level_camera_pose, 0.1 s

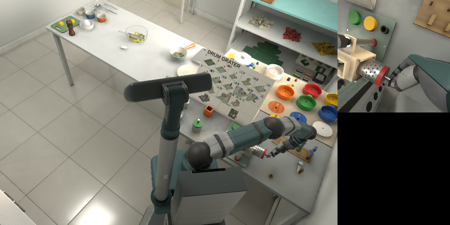R 654 1204 696, -83 30 -47, 18 94 29, 0, tips 16 36 124, 16 56 125, 7 45 63. Base. Camera 2150, 6 78 63, 100 -7 0
R664801424417530453518594529000t500500500i500500500m500500500 B500500500

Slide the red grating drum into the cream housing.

R664801424418532453519593530000t506530486i507469483
